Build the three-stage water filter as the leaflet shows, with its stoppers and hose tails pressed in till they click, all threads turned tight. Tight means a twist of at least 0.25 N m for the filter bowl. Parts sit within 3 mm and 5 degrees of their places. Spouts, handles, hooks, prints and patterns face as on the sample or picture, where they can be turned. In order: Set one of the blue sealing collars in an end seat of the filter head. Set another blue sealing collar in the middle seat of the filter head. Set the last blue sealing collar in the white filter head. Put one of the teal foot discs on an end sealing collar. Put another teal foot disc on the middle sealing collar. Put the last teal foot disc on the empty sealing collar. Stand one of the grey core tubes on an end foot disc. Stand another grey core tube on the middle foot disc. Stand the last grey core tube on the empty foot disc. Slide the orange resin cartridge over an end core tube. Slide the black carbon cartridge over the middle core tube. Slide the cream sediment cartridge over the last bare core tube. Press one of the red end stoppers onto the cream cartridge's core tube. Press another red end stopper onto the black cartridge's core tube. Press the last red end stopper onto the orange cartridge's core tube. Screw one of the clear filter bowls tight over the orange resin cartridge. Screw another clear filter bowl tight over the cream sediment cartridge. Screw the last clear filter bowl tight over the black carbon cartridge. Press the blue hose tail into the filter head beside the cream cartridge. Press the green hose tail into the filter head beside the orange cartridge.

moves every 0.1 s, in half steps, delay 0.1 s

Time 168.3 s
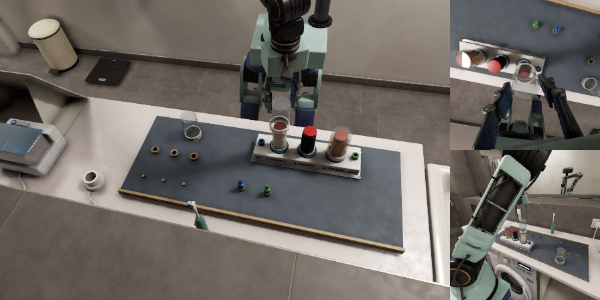C553 R521664408499600500403499476055e482585486

R502582499499500498500
R500554500
R498528501
R500508500500500500500
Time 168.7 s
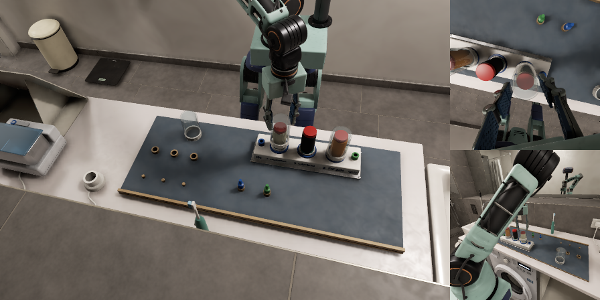C553 R521682408500600500403500474055e479589482

hold
hold
R500504503
R498508504
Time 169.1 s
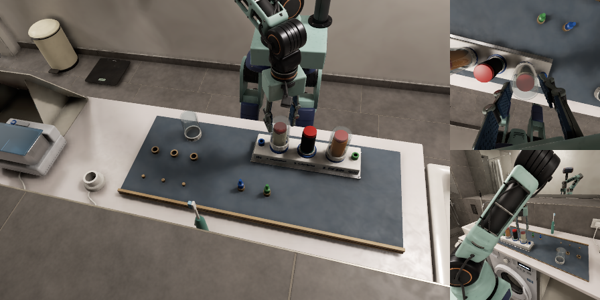C553 R521683408500600500403500474055e479590481

R498512504
R498512501
hold
hold
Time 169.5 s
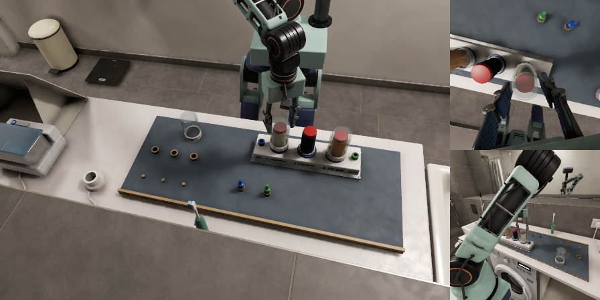C553 R521685408500600500403500474055e478590481

R498504501501528502490
R498504501500558500500
R498504501500582500500
R500502500500602500500
